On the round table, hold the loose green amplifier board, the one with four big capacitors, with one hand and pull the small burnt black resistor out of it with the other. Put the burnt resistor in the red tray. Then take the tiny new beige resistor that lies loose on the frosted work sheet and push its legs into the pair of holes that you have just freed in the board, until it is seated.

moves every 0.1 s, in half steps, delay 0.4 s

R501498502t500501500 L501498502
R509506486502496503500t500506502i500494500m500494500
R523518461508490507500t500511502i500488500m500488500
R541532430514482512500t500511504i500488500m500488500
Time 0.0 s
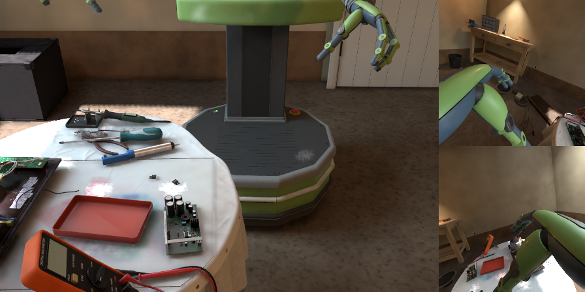C532 R416569516545558432441462429118t515472641i523610644m506610644e422464608 L567590474450565442436518575118t515527641i523390644m506390644e589472556

R556544407518476514500t500512501i500488500m500488500
R564552391522472516500t500510500i500488500m500488500
R568556383523470518500t500506498i500488500m500488500
R571556378524468519500t500505499i500488500m500488500
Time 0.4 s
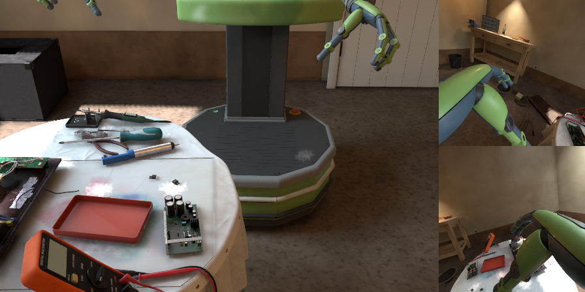C532 R419572511546562436446463425103t515482644i523599644m506600644e422465604 L567590474450565443436518575118t515527641i523390644m506390644e589472556

R571558378524468522500t500506501i500488500m500488500
R572558375524468522500i500495500m500495500
R573560377524470522500t500508499i500495500m500495500
R572558375523470521500t500506500m500497500e532568395
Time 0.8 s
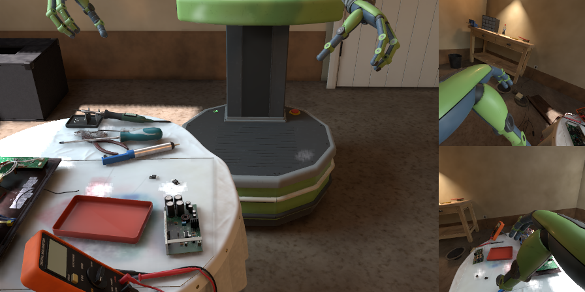C532 R430582493549574454463469412080t515490645i523585644m506585644e423471590 L567590474450565443436518575118t515527641i523390644m506390644e589472556

R573558377523470521500t500509501e545574390
R572560375523470521500t500507502i500494499m500497499e569580382
R573564377521472519500t500501500i500499500m500499500e597588376
R571568381519474519500t500503501i500498500m500499500e615600376
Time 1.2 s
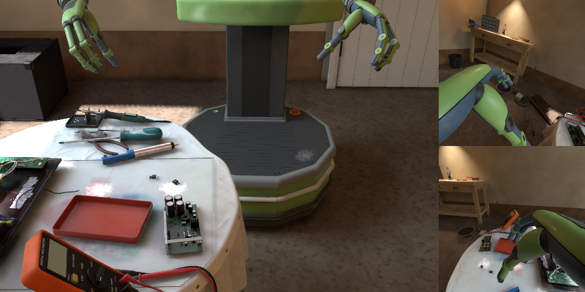C532 R442594473547585475484480403064t515498645i523577644m506577644e426481573 L567590474451565443436518575118t515527641i523390644m506390644e589472556

R572572385517476517500t500501499i500503500m500501500e617616386
R569576395515482514500t500502500
R564580405510488510500
R555578420505492506500
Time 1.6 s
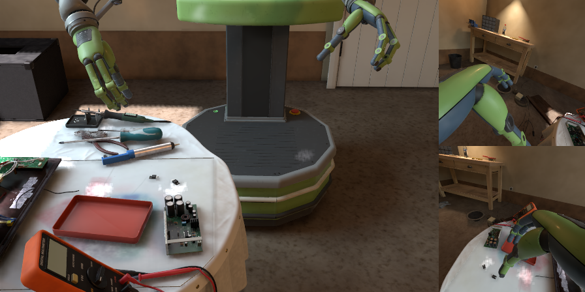C532 R455607450539592496505493400055t515505646i523574644m506575644e440495552 L567590474450565443436518575118t515527641i523390644m506390644e589472556

R549576432
R542568442
R536562451
R529550459
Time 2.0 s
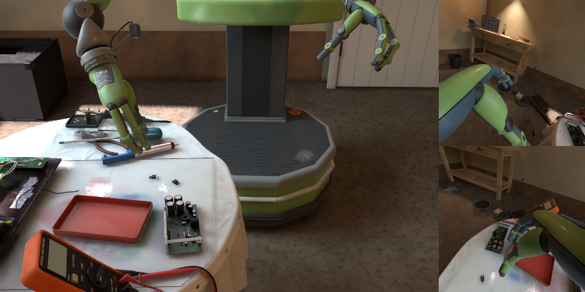C532 R464619436534594504513500401055t515506646i523576643m506576643e456517538 L567590474450565443436518575118t515527641i523390644m506390644e589472556

R523542468
R518530477
hold
hold
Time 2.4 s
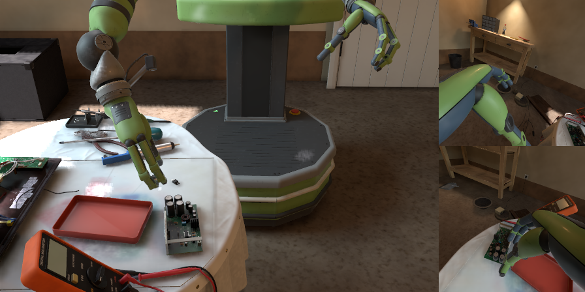C532 R470630427534594505514500401055t515506646i523576643m506576643e462536533 L568590474450565443436518575118t515527641i523390644m506390644e589472557

hold
hold
hold
hold
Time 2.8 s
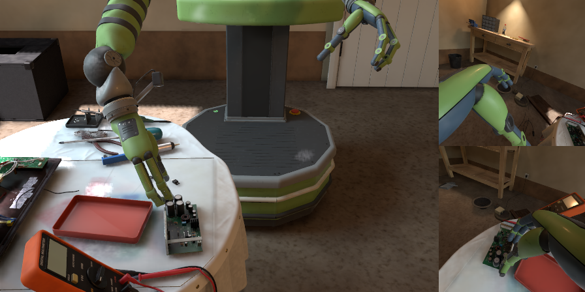C532 R472634424534594505513500401055t515506646i523576643m506576643e463545533 L567590474450565443436518575118t515527641i523390644m506390644e589472557

R501496504
R501494504
R501494504
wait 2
R502500503
R506514505
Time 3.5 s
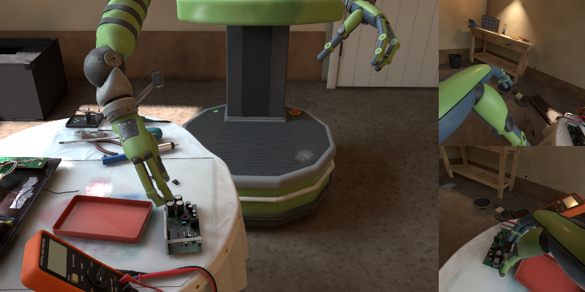C532 R473633424534594504513500401055t515506646i523576643m506576643e463544533 L567590474450565443436518575118t515527641i523390644m506390644e589472556

R512530506
R515542507
R515542504
R512536503
R511528504
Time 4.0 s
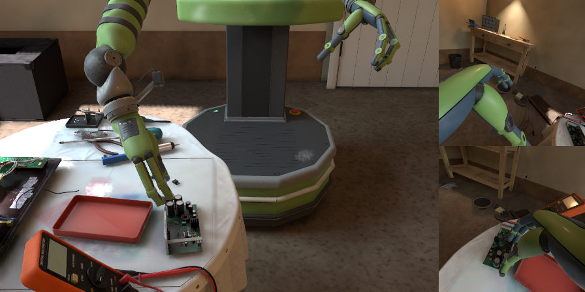C532 R473635424534594504513500401055t515506646i523576643m506576643e463546533 L567590474450565443436518575118t515527641i523390644m506390644e589472556

R508516504
hold
hold
hold
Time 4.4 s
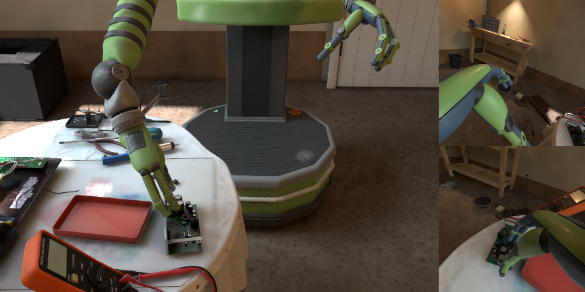C532 R475642425534594504513500401055t515506646i523576643m506576643e464551533 L567590474450565443436518575118t515527641i523390644m506390644e589472557

Rt499503500i500498500m500498500
Rt499505500i500496500m500496500
R500496503t500505500i500496500m500496500
Rt500505500i500496500m500496500
Rt500505500i500496500m500496500
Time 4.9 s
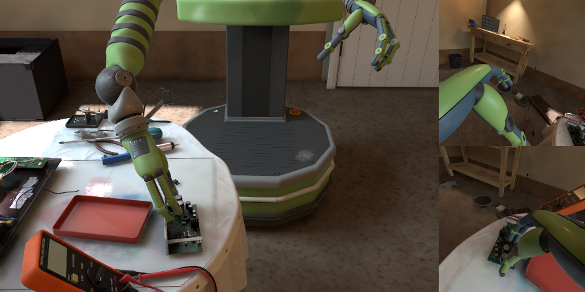C532 R476643425534594504513500401054t515507646i523576643m506576643e465552533 L567590474450565443436518575118t515527641i523390644m506390644e589472557

Rt499500500i500496500m500496500
Rt500498500i500496500m500496500
Ri500496501m500496501
Ri500496500m500496500
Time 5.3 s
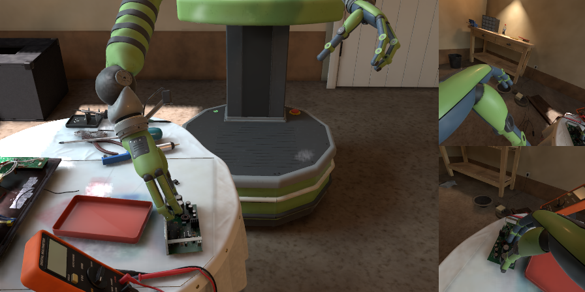C532 R476643425534594504513500401039t515515646i523570643m506570643e464552533 L567590474450565443436518575118t515527641i523390644m506390644e589472557

Ri500495500m500495500
Ri500494500m500495500
Rm500495500
Rt500507501i500498499m500499499
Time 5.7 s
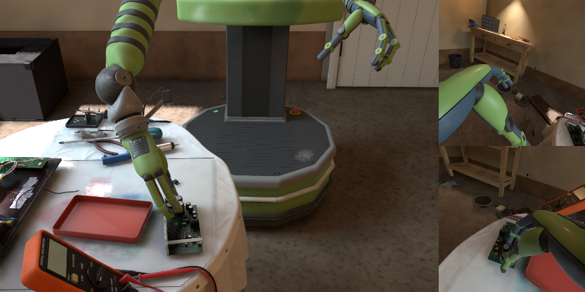C532 R476643425534594504513500401038t515513646i523566644m506566644e464552533 L567590474450565443436518575118t515527641i523390644m506390644e589472557

Rt501520501i499492496m500497497
Rt501532500i498486493m500494496
Rt501532499i497483493m500491496
Rt502531499i497481493m500488496
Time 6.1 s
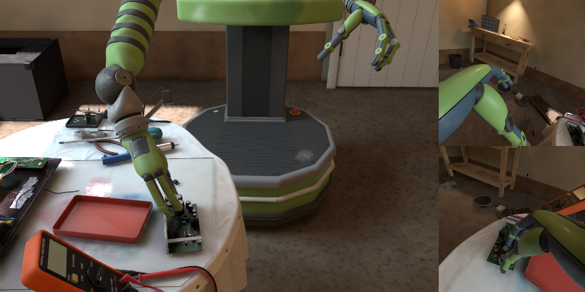C532 R476643425534594504513500401035t515512646i523561644m506562644e464552533 L567590474450565443436518575118t515527641i523390644m506390644e589472556

hold
hold
hold
hold
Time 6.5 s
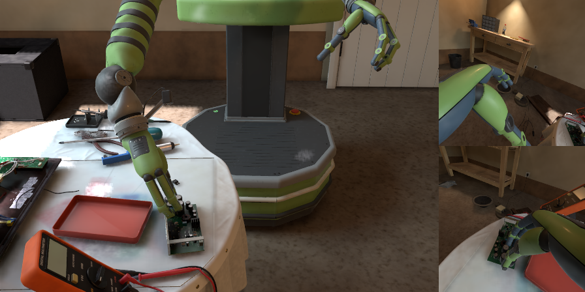C532 R476643425534594504513500401030t514518647i522562643m507563644e465552533 L567590474450565443436518575118t515527641i523390644m506390644e589472556

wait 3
R500492503
R500484503t504530499
R500478503
R501476502
R501482502
hold
R500492503
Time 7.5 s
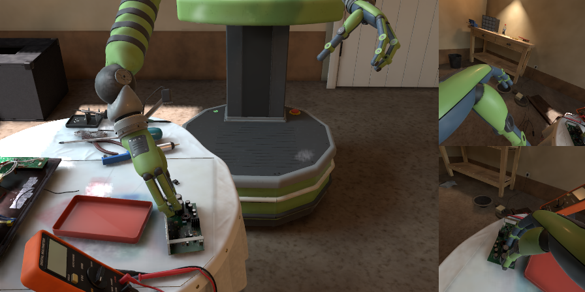C532 R476642425534594504513500401030t514518647i523562643m507563644e465550533 L567590474450565443436518575118t515527641i523390644m506390644e589472557

hold
hold
hold
R502490506494512499500
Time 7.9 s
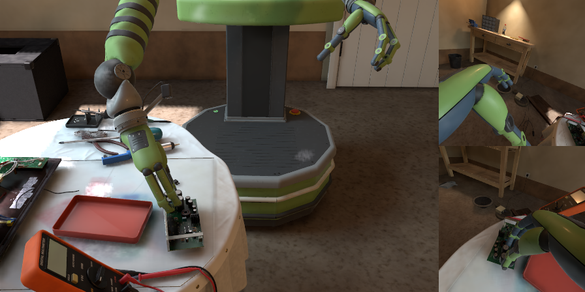C532 R476640425534594504513500401030t514518647i523562643m507563644e465549532 L567590474450565443436518575118t515527641i523390644m506390644e589472557

R504484509488524501500
R508478514482536503500e480392507
R513482521482538503500t505529499m499487495e451408514
R515494524487532502500e417450519
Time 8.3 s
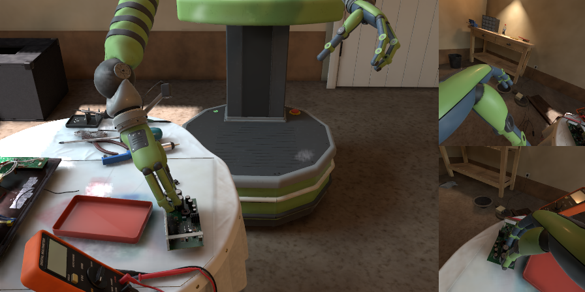C532 R476640425534594503512499401030t514518647i523562643m507563644e465547532 L567590474450565443436518575118t515527641i523390644m506390644e589472557

R513496521492524503500e395492523
R508488514495518504500e389520525
R508482511496514501500e402530525
R507480510493512500500t502530499m499489495e417540522
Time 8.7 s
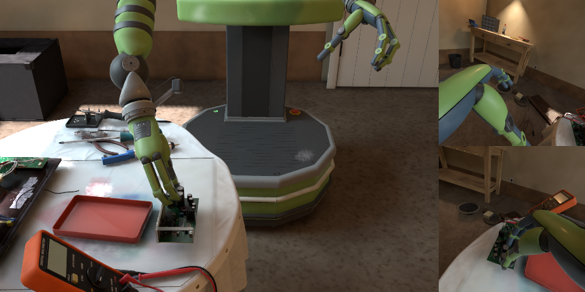C532 R477637426532594487491489401030t516518647i522562644m506562644e458531534 L567590474450565443436518575118t515527641i523390644m506390644e589472557

R506480508490516500500e425544526
R506478508487528502500e437550522
R509474508486538501500
R514476512484542499500 L501498502
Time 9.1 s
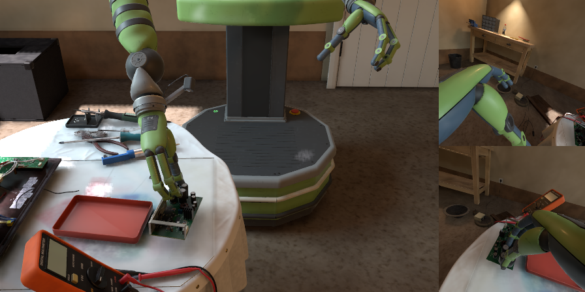C532 R479636428529594482482487402030t517518647i522562644m506562644e441535539 L568590474450565443436518575118t515527641i523390644m506390644e589472557

R515480514486544498500t501529499
R513486515489546498500
R515490514493546498500
R514494512498546497500
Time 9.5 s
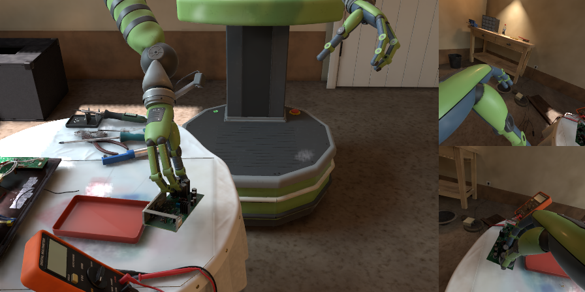C532 R480633428524593470464480409029t516518647i522562644m506562644e432541542 L567590474450565443436518575118t515527641i523390644m506390644e589472557

R514496512499546496500
R514500512502546493500
R513502511504546492500
R510502510504546492500
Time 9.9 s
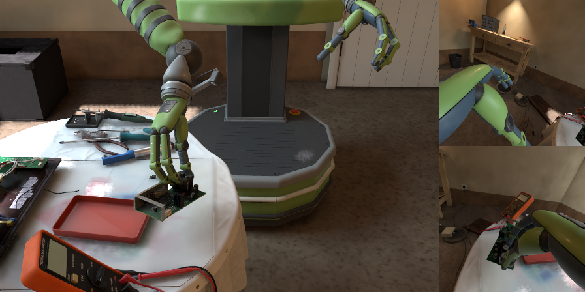C532 R481631430516591461441477422029t515518647i522562644m506562644e434544541 L568590474450565443436518575118t515527641i523390644m506390644e589472557

R513504511504546492500
R513502511504546492500
R513502511504546492500
R513502511504546492500
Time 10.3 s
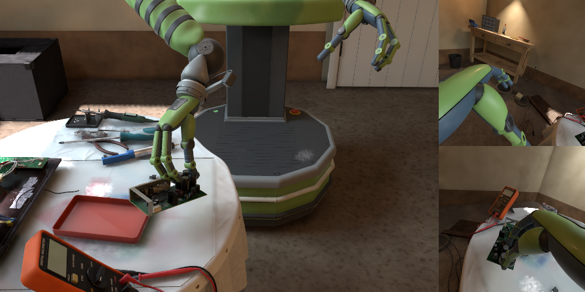C532 R483632431510591459422481441029t515518647i522562644m506562644e442547538 L568590474450565443436518575118t515527641i523390644m506390644e589472557

R513502511503546490500e559530486
R513502511503546490500e559532489
R510502510504546492500
R512502509504546492500t501529499i498482493m500488495
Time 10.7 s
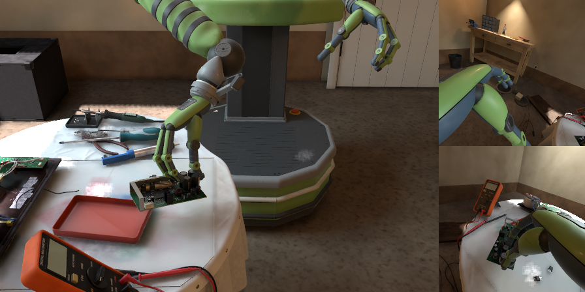C532 R484633433503591459408487463029t515518647i522562644m506562644e450550535 L568590474450565443436518575118t515527641i523390644m506390644e589472557

R512502509504546492500
R513504511504546492500
R510506510504544492500
R510510510504540492500
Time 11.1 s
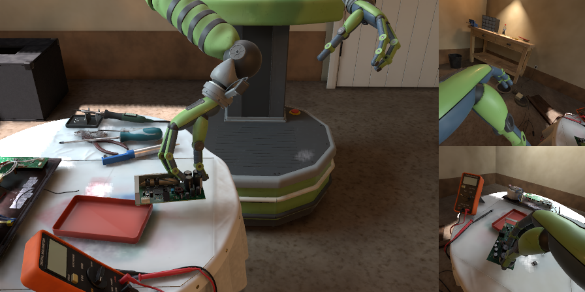C532 R486634434498592461401493489029t515518647i522562644m506563644e460554533 L568590474450565443436518575118t515527641i523390644m506390644e589472557

R509516508502536493500
R508526507502528496500
R505534506500520497500
R502538506
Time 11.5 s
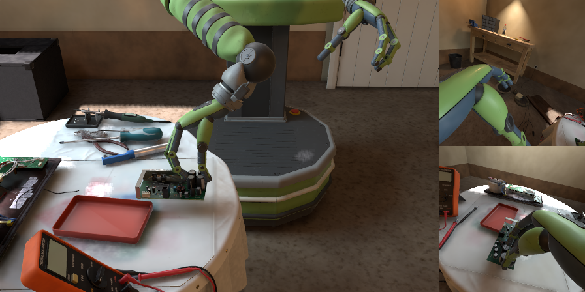C532 R487635436493593465401498515029t514518647i522562644m506563644e473558533 L568590474450565443436518575118t515527641i523390644m506390644e589472557

R499530506500504500500
R498518504
hold
hold
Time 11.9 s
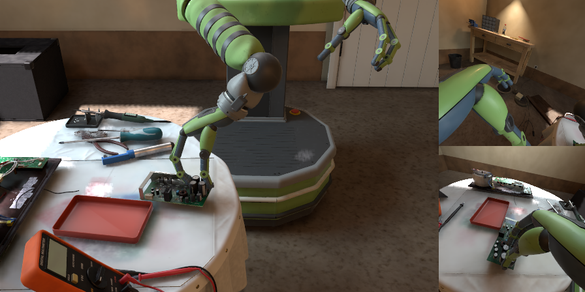C532 R488641436491594467404501528029t514518647i522562644m506563644e485564534 L568590474450565443436518575118t515527641i523390644m506390644e589472557

hold
Rt502525500i499485495m499489496
Rt501510500i500494498m500495498
Rt500499500i500501500m500501500
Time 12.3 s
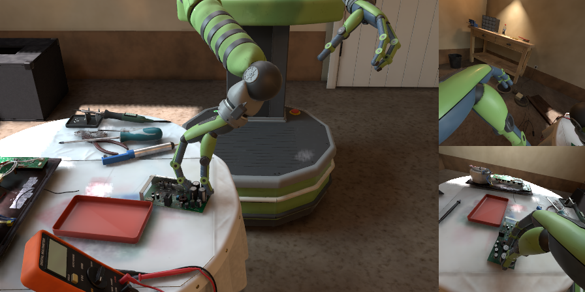C532 R488643437490594467404500529029t514518647i522562643m506563644e488566535 L568590474450565443436518575118t515527641i523390644m506390644e589472557

Rt500499500
Rt500499500i499502500m500502500
Rt500499500i500502500m500502500
Rt500496500i500505500m500505500
Rt500489499i500511500m500511500
Rt501488499i500510500
R500498503t501493499
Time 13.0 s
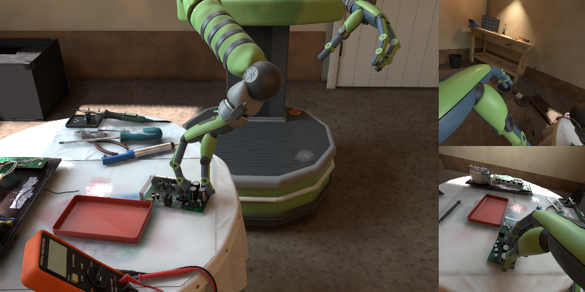C532 R488643437490594467404500528035t514515646i522565644m506565644e487566535 L568590474450565443436518575118t515527641i523390644m506390644e589472557

Rt501500500i501502500
Rm500500499
hold
R501490504
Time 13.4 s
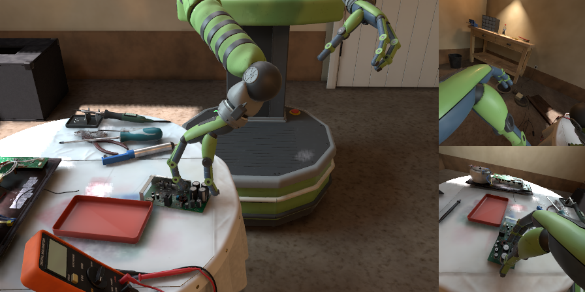C532 R488643436490594467404500528058t515503645i522576644m506576644e487566535 L568590474450565443436518575118t515527641i523390644m506390644e589472557

R500482507
R501470512
R502458516
R504452519e451472491
R504448519
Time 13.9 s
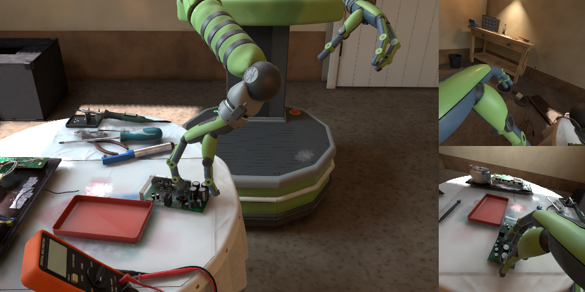C532 R489643437490594467404500528055t515506646i523576644m506576643e486565535 L568590474450565443436518575118t515527641i523390644m506390644e589472557

R502460516
hold
hold
hold
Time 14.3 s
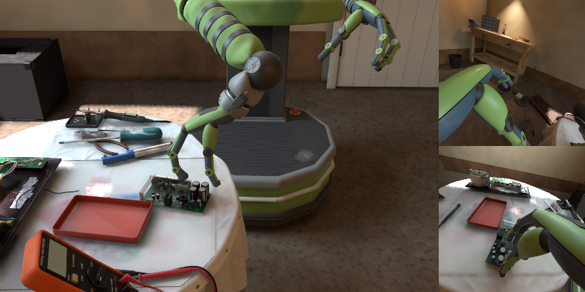C532 R489637439490594467404500528055t515506646i523576644m506576643e477560533 L568590474450565443436518575118t515527641i523390644m506390644e589472556

hold
R501498502i500501500
Rt500494500i499508501m499490496
Rt500482499i496520502m499472480
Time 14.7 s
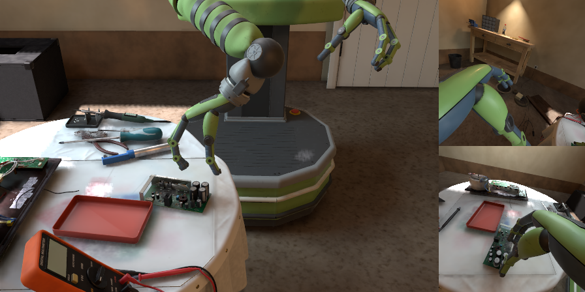C532 R489633440490594467404500528055t515506646i523576644m506576643e475558533 L568590474450565443436518575118t515527641i523390644m506390644e589472556

Rt500473497i494529501m500462457
Rt500473495i493526499m501471450
Rm502486461
Rm501496481
Rm500499492
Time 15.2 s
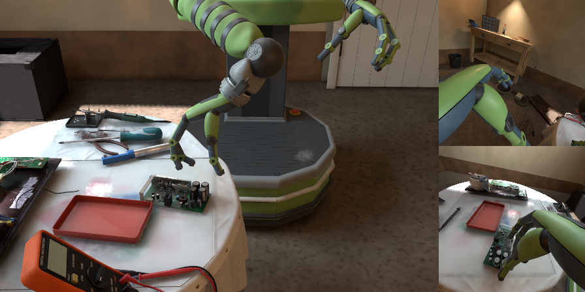C532 R489633440490594467404500528066t515491646i520595646m505548622e475558533 L568590474450565443436518575118t515527641i523390644m506390644e589472556

hold
R497498502500498500500t500505502i500496500 L494502499500502500500t500496501i500504500m500504500
R492498503502488499500t500511502i500490500 L482508489502510496500t500491502i500510500m500510500
R487498502500476497500t500512504i500489499 L469516478504516495500t500489502i500512500m500512500
